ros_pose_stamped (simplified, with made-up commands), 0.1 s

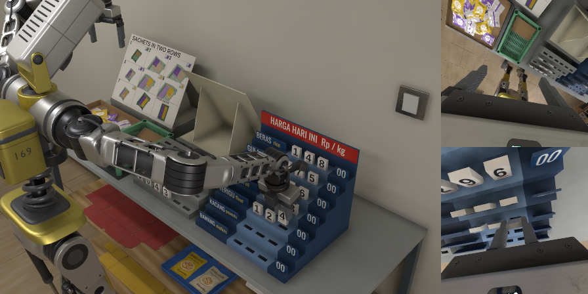R 439 -533 137, 26 1 -96, 1 -100 0, 29. L 403 220 469, 0 0 -100, 30 -95 0, 110. Base. Camera -445 -1208 1043, 59 61 -53, 71 -70 -2
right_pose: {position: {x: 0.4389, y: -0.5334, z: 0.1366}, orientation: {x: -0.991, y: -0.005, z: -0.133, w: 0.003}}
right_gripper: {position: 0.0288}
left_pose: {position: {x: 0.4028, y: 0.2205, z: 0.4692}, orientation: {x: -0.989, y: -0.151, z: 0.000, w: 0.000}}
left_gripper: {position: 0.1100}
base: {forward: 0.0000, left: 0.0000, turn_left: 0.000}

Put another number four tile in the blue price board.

right_pose: {position: {x: 0.4393, y: -0.5337, z: 0.1291}, orientation: {x: -0.992, y: -0.005, z: -0.130, w: 0.000}}
right_gripper: {position: 0.0189}
left_pose: {position: {x: 0.4030, y: 0.2203, z: 0.4690}, orientation: {x: -0.989, y: -0.151, z: 0.000, w: 0.000}}
